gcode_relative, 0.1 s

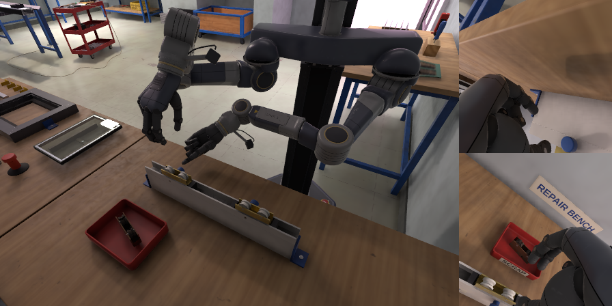R 533 -330 237, 1 1 -100, 98 -22 1, 43, tips 15 18 124, 24 76 125, 6 76 125, -10 40 66, -21 39 60. L 443 -342 71, 97 -24 3, 15 69 71, 23, tips 13 -22 124, 15 -76 125, 6 -44 75, -10 -40 66, -22 -39 60. Base. Camera 934 -24 575, -71 -27 -65, -33 94 -2

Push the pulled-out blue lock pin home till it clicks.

T1 G91 G1 X-1.9 Y0.8 Z6.8 A0.0 B0.0 C0.0 S43.8
T2 G91 G1 X-14.5 Y2.8 Z9.8 A0.0 B0.0 C0.0 S27.2
